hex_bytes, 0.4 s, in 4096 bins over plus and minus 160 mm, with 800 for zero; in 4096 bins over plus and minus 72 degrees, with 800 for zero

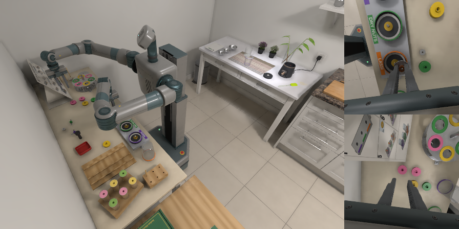R -835 871 1119, 0 100 0, 78 0 63, 35. L -436 951 935, -1 100 0, -78 -1 -63, 17. Base. Camera 1048, 0 72 69, 100 0 0

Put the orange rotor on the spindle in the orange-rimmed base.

800800800800800800BAA82378D84E800800800FFF800800800
